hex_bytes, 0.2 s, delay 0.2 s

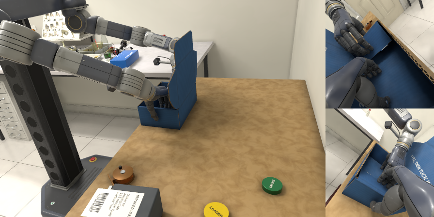R -63 430 799, 12 98 18, 40 -21 89, 51, tips 15 15 124, 21 80 125, 4 82 126, -12 77 122, -27 80 111. L 7 469 907, 11 99 -6, 34 2 94, 63, tips 14 -7 123, 20 -85 125, 4 -85 125, -13 -86 121, -27 -88 110. Base. Camera 1246, -6 46 88, 99 12 0

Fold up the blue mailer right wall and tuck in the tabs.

8047D88678CE8067F499E80080C8078007E88018007F38058007EF8008027F18018008008008008008005D5800800800800800800800800800800800800800800800800800800
